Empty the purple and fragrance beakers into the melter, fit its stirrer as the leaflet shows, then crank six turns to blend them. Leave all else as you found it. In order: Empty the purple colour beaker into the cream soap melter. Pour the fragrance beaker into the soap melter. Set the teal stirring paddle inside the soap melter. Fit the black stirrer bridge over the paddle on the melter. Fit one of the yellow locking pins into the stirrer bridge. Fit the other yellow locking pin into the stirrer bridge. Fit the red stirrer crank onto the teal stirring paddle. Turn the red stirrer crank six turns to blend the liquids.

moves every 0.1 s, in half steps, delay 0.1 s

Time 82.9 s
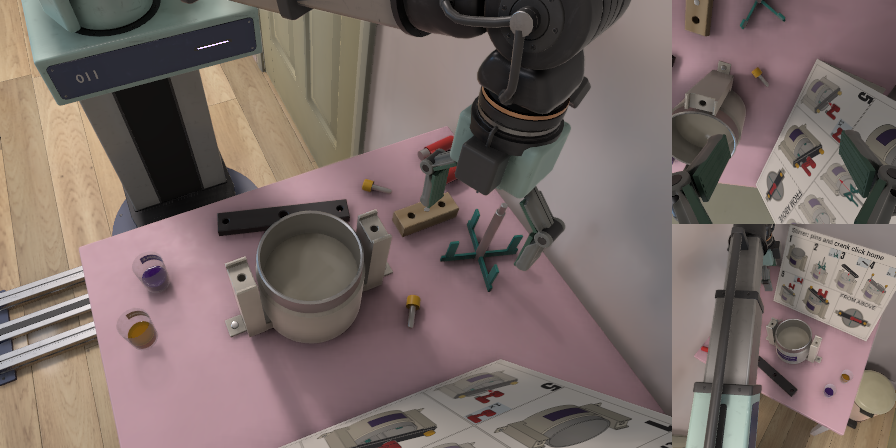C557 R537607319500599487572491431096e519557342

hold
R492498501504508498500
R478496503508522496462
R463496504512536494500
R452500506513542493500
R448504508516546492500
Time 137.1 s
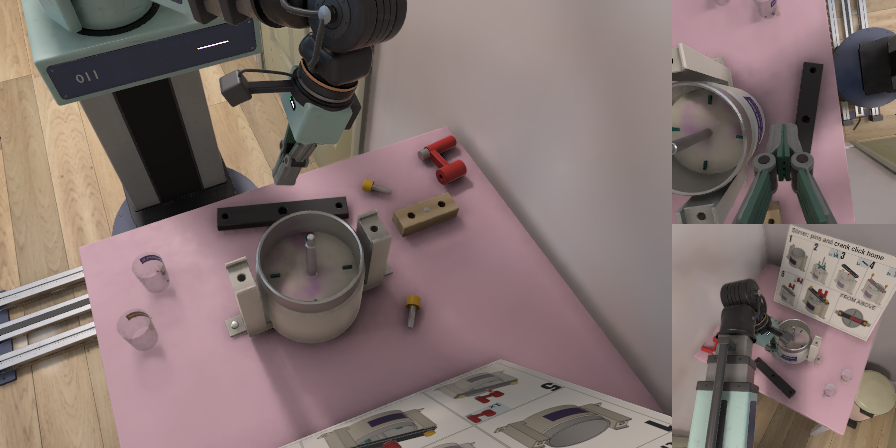C557 R488629353466593489470500595000e489580375

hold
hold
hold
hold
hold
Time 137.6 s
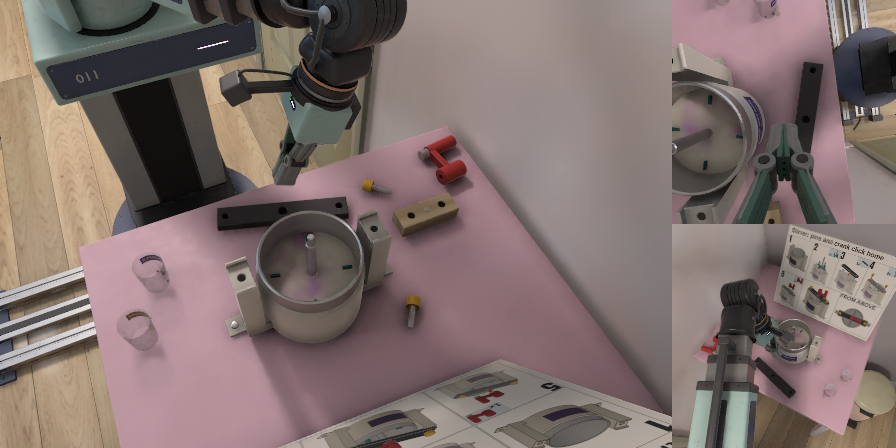C557 R488629353466593489470500595000e489580375

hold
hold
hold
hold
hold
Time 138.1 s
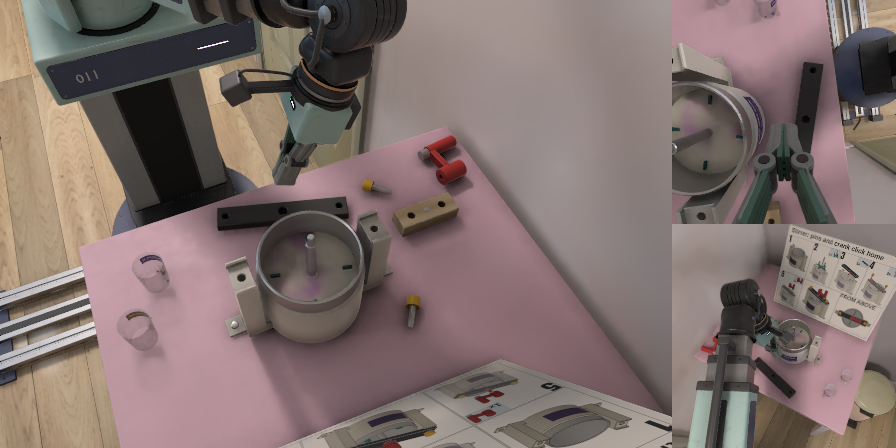C557 R488629353466593489470500595000e489580375

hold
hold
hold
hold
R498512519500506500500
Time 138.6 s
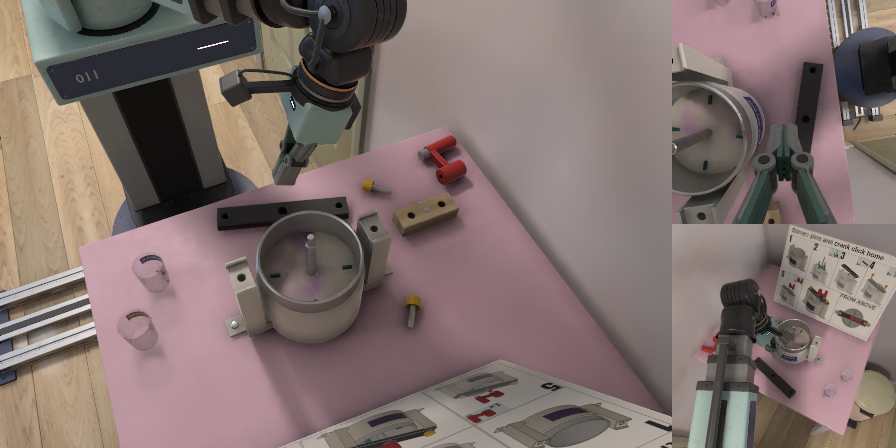C557 R488629353466593489470500595000e489580375

R499530537500512500540
R499564547500518500540
R497592543500520500540
R498602529500520500540
R499594517500518500527
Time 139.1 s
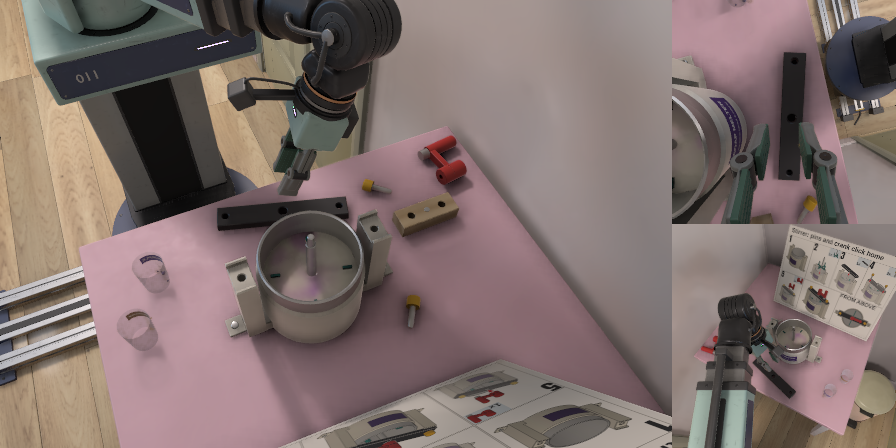C557 R488642360465593493481500598046e488591380

R501562508
R500532503
hold
hold
hold
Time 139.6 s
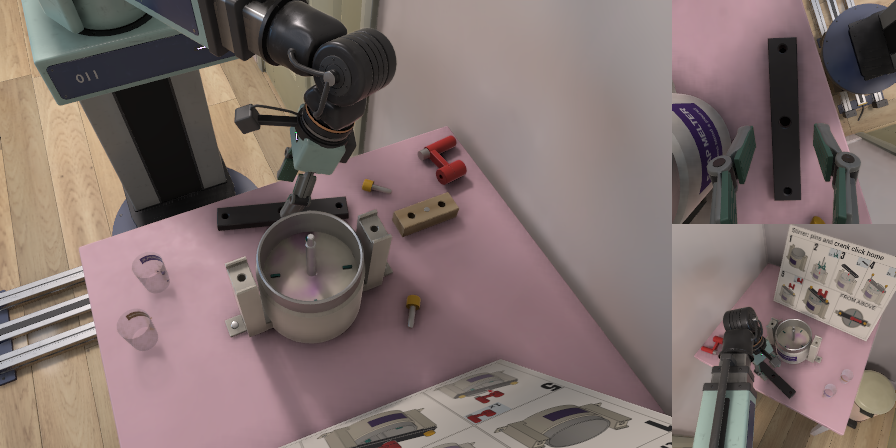C557 R488650361465593495486500599055e488597380

hold
hold
hold
hold
hold
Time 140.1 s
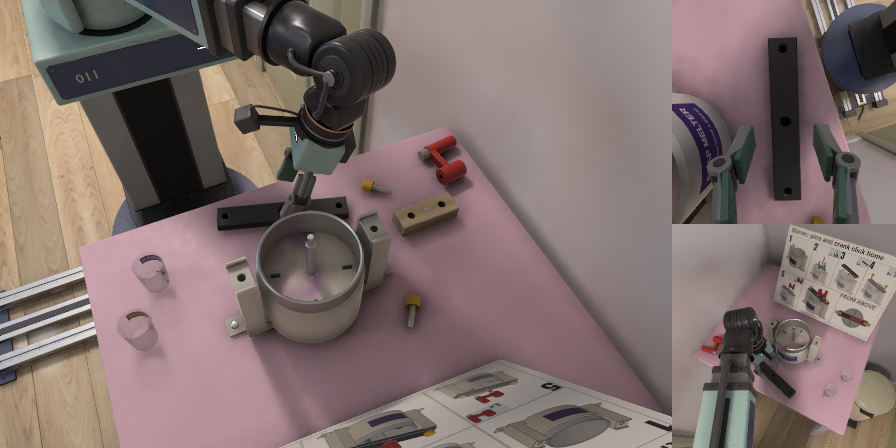C557 R488650361465593495486500599055e488597380

hold
hold
hold
hold
hold
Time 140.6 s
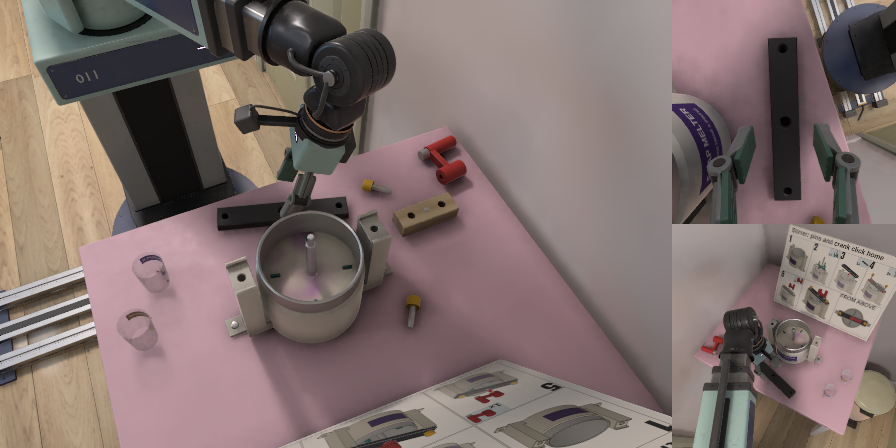C557 R488650361465593495486500599055e488597380

hold
hold
hold
hold
hold
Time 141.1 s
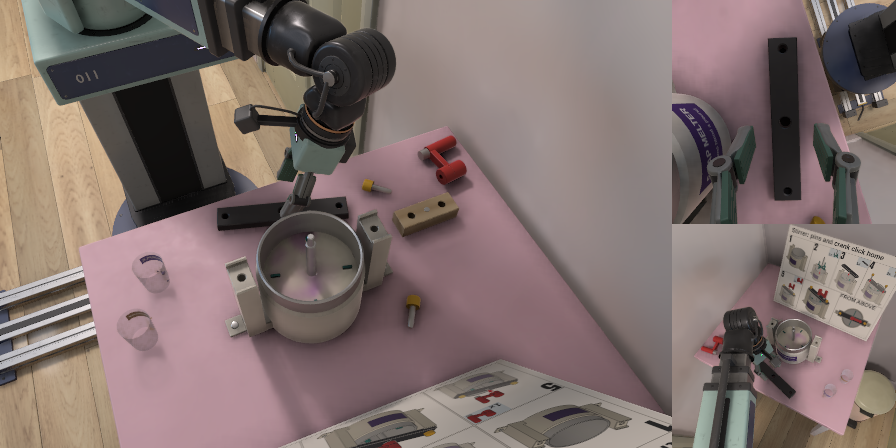C557 R488650361465593495486500599055e488597380

hold
hold
hold
hold
hold
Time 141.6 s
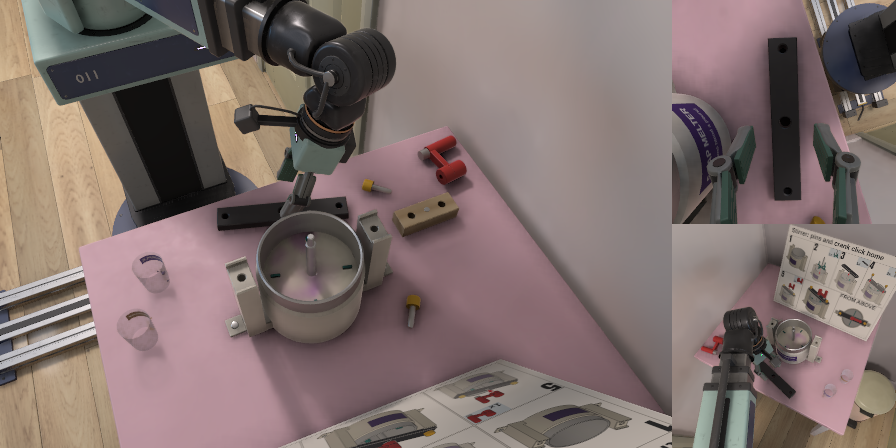C557 R488650361465593495486500599055e488597380

hold
R497518500
R493536499
R488550499
R488552499
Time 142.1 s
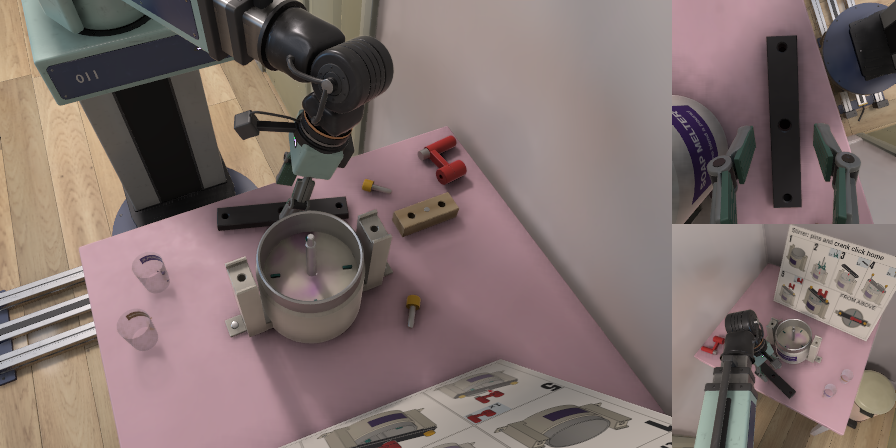C557 R487654361464593495486500599055e488601380

R490542500
R494526501
R497512500
hold
hold
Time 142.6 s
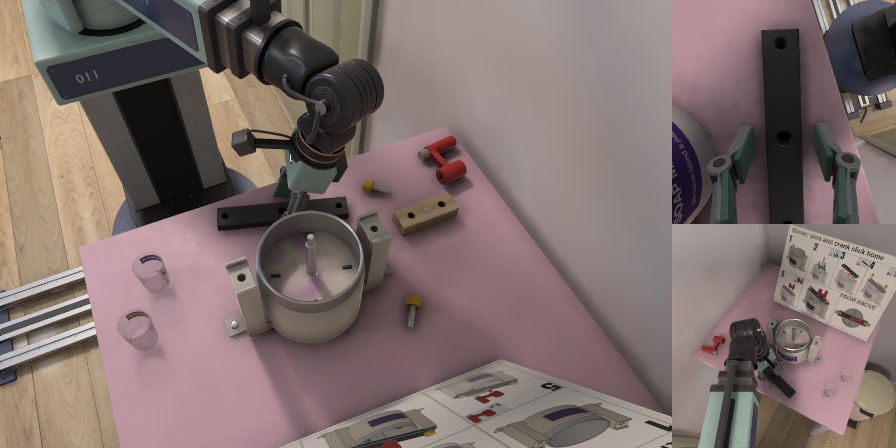C557 R485660361465593495486500599055e486606380

R500500500502500501460
R500500500502500501460
R500500500500500500460
hold
hold
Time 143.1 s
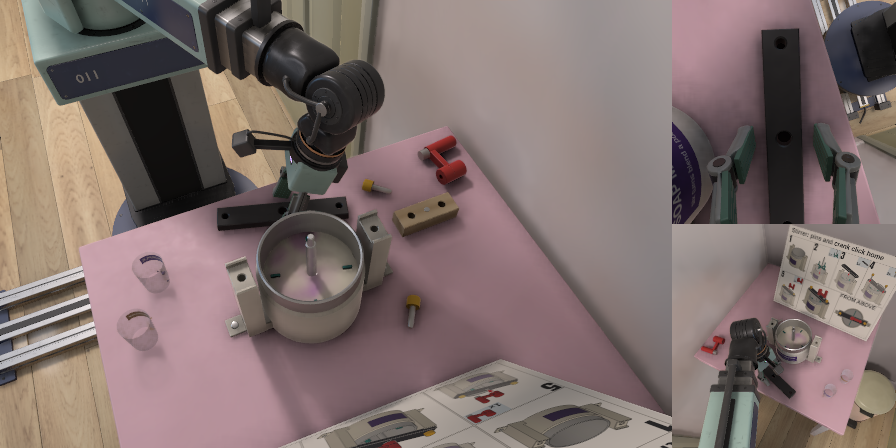C557 R485660361464593495486500599055e486606380

hold
hold
R500500500500500500460
R500500500500500500490
R500500500500500500490
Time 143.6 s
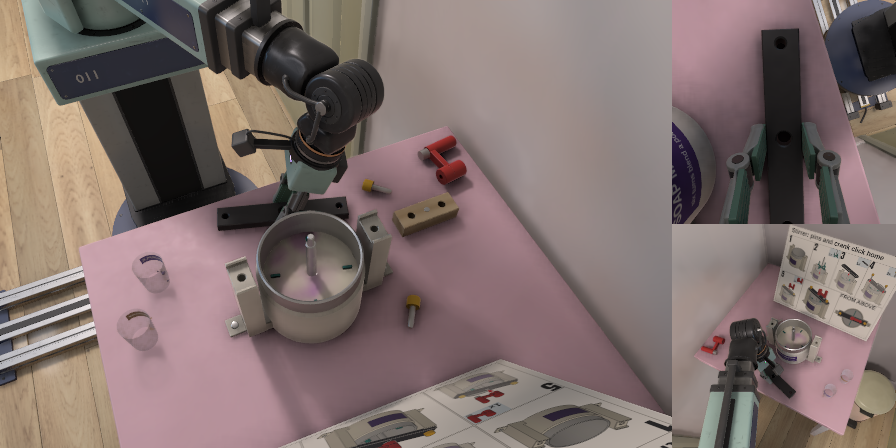C557 R485660361464593495486500599033e486606380

R500500500500500500490
hold
hold
hold
hold
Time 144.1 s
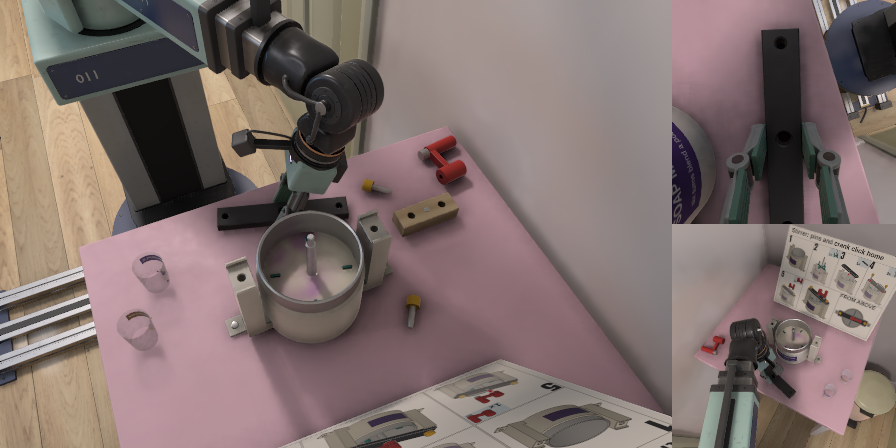C557 R485660361464593495486500599033e486606380

hold
hold
hold
hold
hold
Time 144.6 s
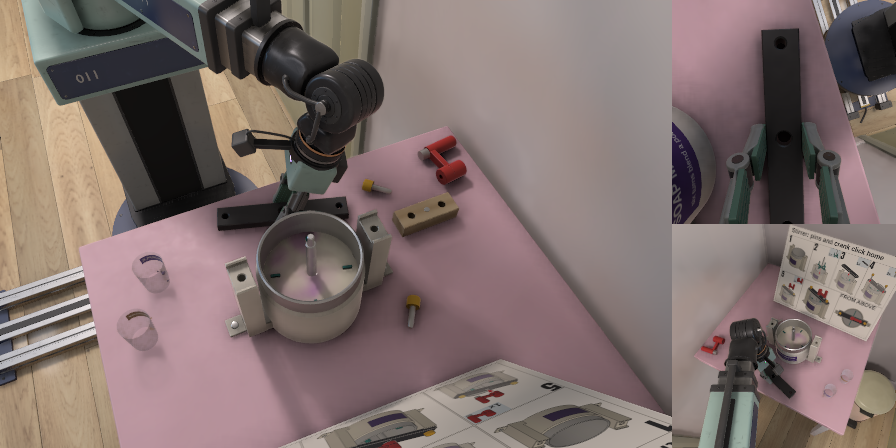C557 R485660361464593495486500599033e486606380

hold
hold
hold
hold
R500480500
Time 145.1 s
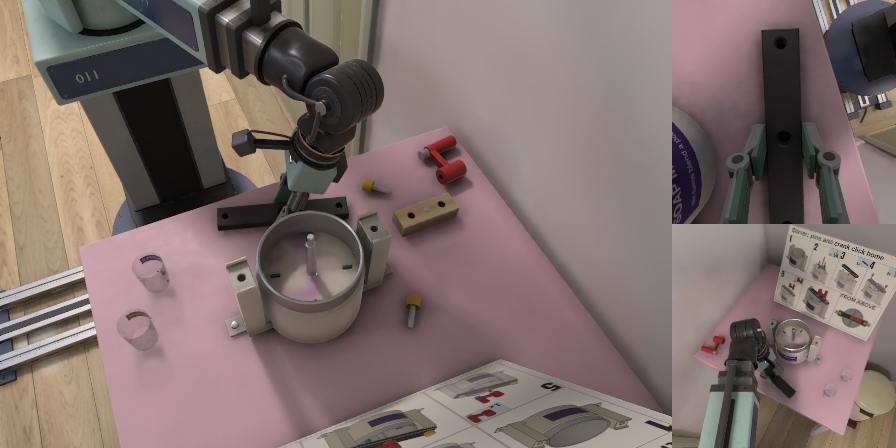C557 R485660361464593495486500599033e486606380

R500458500
R501432496500494500500
R502412491500488500500
R506394479500482500500
R512384469500478500500
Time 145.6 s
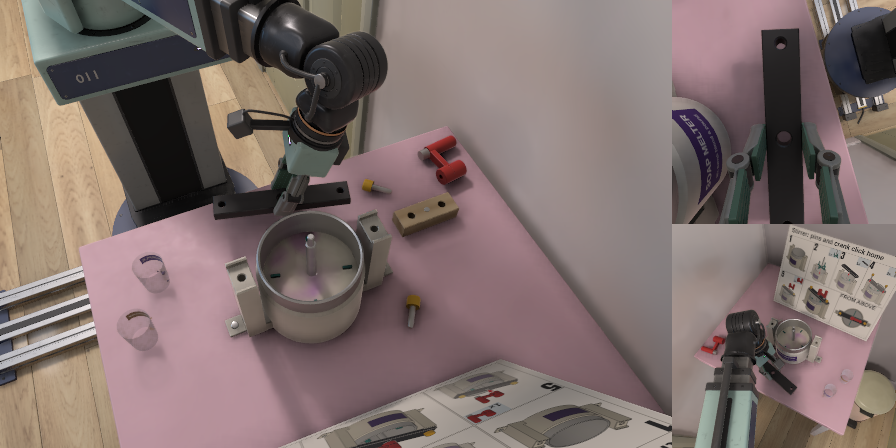C557 R486646360465594493481500598033e486594380

R517384452502474501500
R521390438502474501500
R526400421500474503500
R532412411499474502500
R536428399
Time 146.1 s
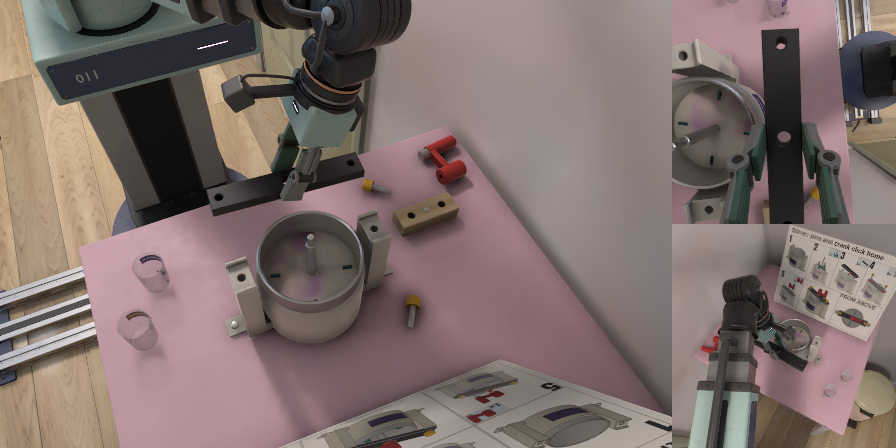C557 R491624347467593487463500593033e491576370

R539444396
R533470406500496500500
R525492426
R515504456
hold
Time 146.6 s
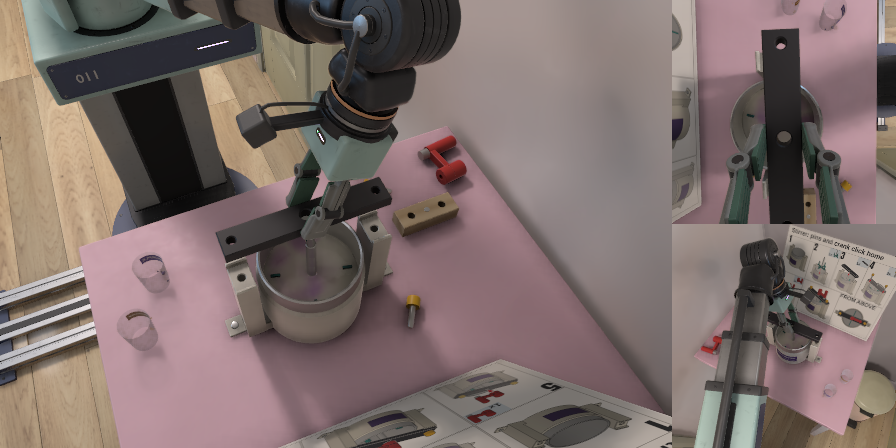C557 R497618328467593486459499591033e498570354

hold
R501500498
hold
hold
hold
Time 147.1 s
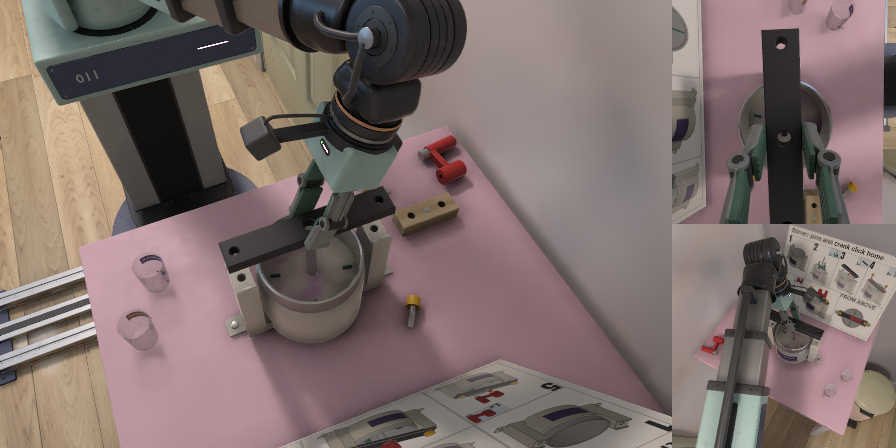C557 R497618328467593486459500591033e499571353

hold
hold
hold
hold
hold
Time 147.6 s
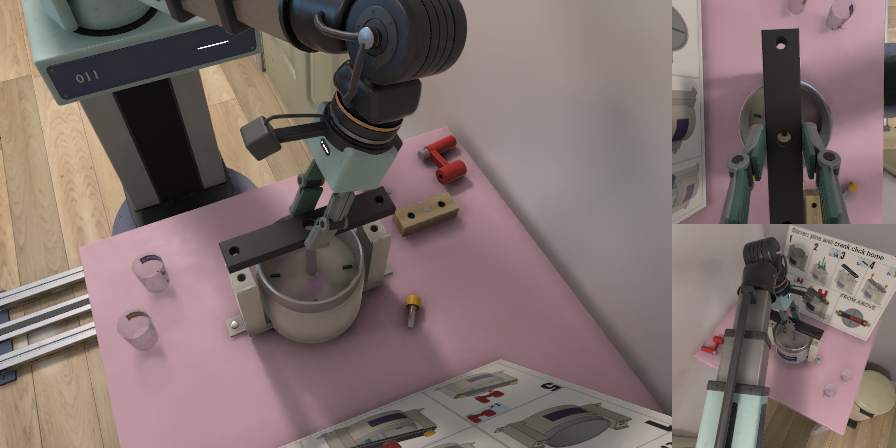C557 R497618328467593486459500591033e499571353

hold
hold
hold
hold
hold
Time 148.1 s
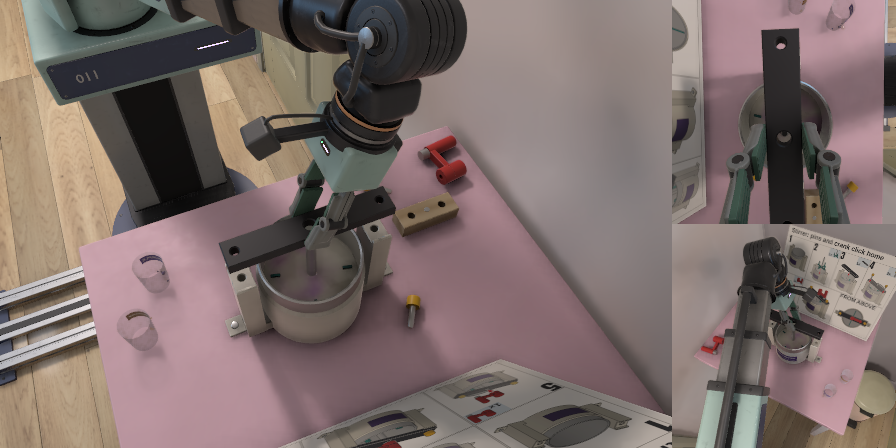C557 R497618328467593486459500591033e499571353

hold
hold
hold
hold
hold
